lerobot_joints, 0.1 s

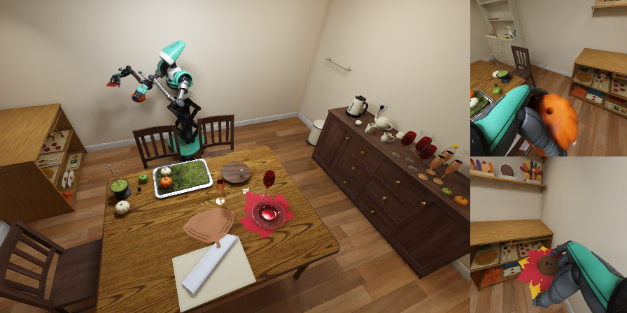R joints 53 13 -20 105 -13 -105 74, 611 -208 403, 54 13 -83, 49 -85 19, 61, tips 15 -5 124, 15 96 126, 6 45 63, -10 43 56, -22 42 51. L joints 54 43 -16 119 46 -102 75, 521 217 430, 27 -46 -84, -86 -51 1, 96, tips 15 19 119, 21 -108 123, 4 -108 125, -13 -105 122, -27 -100 105. Torso joints 295. Base. Camera 1003 2213 1414, -48 -55 -68, -78 62 5
{"right_j1.pos": 52.9, "right_j2.pos": 12.5, "right_j3.pos": -20.3, "right_j4.pos": 105.3, "right_j5.pos": -13.0, "right_j6.pos": -104.9, "right_j7.pos": 74.1, "right_grip.pos": 63, "right_thumb_x.pos": 14.8, "right_thumb_y.pos": -4.9, "right_thumb_z.pos": 124.1, "right_index_x.pos": 14.9, "right_index_y.pos": 96.2, "right_index_z.pos": 125.8, "right_middle_x.pos": 6.4, "right_middle_y.pos": 45.0, "right_middle_z.pos": 63.0, "right_ring_x.pos": -10.4, "right_ring_y.pos": 43.0, "right_ring_z.pos": 55.7, "right_little_x.pos": -22.0, "right_little_y.pos": 41.8, "right_little_z.pos": 50.6, "left_j1.pos": 54.4, "left_j2.pos": 42.7, "left_j3.pos": -15.6, "left_j4.pos": 119.1, "left_j5.pos": 46.4, "left_j6.pos": -102.1, "left_j7.pos": 75.4, "left_grip.pos": 100, "left_thumb_x.pos": 14.7, "left_thumb_y.pos": 19.0, "left_thumb_z.pos": 119.1, "left_index_x.pos": 21.0, "left_index_y.pos": -107.6, "left_index_z.pos": 123.5, "left_middle_x.pos": 3.7, "left_middle_y.pos": -107.9, "left_middle_z.pos": 124.8, "left_ring_x.pos": -13.1, "left_ring_y.pos": -105.1, "left_ring_z.pos": 122.4, "left_little_x.pos": -27.4, "left_little_y.pos": -99.5, "left_little_z.pos": 104.9, "t1.pos": 295.4, "forward.pos": 0.0, "left.pos": 0.0, "turn_left.pos": 0.0}

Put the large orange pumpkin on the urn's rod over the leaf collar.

{"right_j1.pos": 52.9, "right_j2.pos": 12.5, "right_j3.pos": -20.4, "right_j4.pos": 105.3, "right_j5.pos": -13.0, "right_j6.pos": -105.0, "right_j7.pos": 74.2, "right_grip.pos": 48, "right_thumb_x.pos": 14.9, "right_thumb_y.pos": 3.2, "right_thumb_z.pos": 125.3, "right_index_x.pos": 15.1, "right_index_y.pos": 86.6, "right_index_z.pos": 127.1, "right_middle_x.pos": 6.4, "right_middle_y.pos": 44.5, "right_middle_z.pos": 63.2, "right_ring_x.pos": -10.2, "right_ring_y.pos": 42.5, "right_ring_z.pos": 55.8, "right_little_x.pos": -21.6, "right_little_y.pos": 41.8, "right_little_z.pos": 50.5, "left_j1.pos": 54.4, "left_j2.pos": 42.8, "left_j3.pos": -15.5, "left_j4.pos": 119.1, "left_j5.pos": 46.4, "left_j6.pos": -102.1, "left_j7.pos": 75.4, "left_grip.pos": 100, "left_thumb_x.pos": 12.2, "left_thumb_y.pos": 9.1, "left_thumb_z.pos": 121.2, "left_index_x.pos": 19.5, "left_index_y.pos": -101.9, "left_index_z.pos": 125.3, "left_middle_x.pos": 4.9, "left_middle_y.pos": -101.0, "left_middle_z.pos": 125.9, "left_ring_x.pos": -11.8, "left_ring_y.pos": -100.0, "left_ring_z.pos": 123.5, "left_little_x.pos": -27.8, "left_little_y.pos": -100.6, "left_little_z.pos": 103.6, "t1.pos": 295.4, "forward.pos": 30.5, "left.pos": -7.0, "turn_left.pos": 1.0}
